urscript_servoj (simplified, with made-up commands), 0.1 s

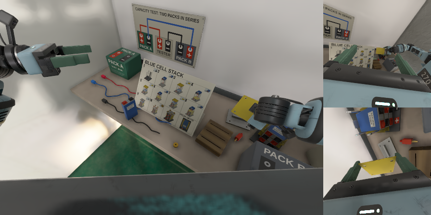R joints 79 71 -90 126 31 -91 20, 426 -424 191, 48 -50 -72, -46 56 -69, 98. L joints 44 46 -10 113 -66 58 -23, 455 192 455, 32 -94 -7, -92 -33 23, 110. Torso joints 513. Base. Camera 96 -3 635, 66 -2 -75, -4 -100 0
right: servoj([1.3737, 1.2326, -1.5680, 2.2010, 0.5429, -1.5915, 0.3575])
right: rq_move(28)
left: servoj([0.7601, 0.8115, -0.1721, 1.9705, -1.1568, 1.0047, -0.3975])
left: rq_move(0)
set_torso([0.513])
set_base([0.000, 0.000, 0.0000])

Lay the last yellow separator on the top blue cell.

right: servoj([1.3876, 1.2685, -1.5763, 2.1899, 0.5832, -1.5511, 0.4891])
right: rq_move(39)
left: servoj([0.7562, 0.8102, -0.1734, 1.9677, -1.1569, 1.0052, -0.4005])
set_torso([0.514])
set_base([0.000, 0.000, 0.0004])
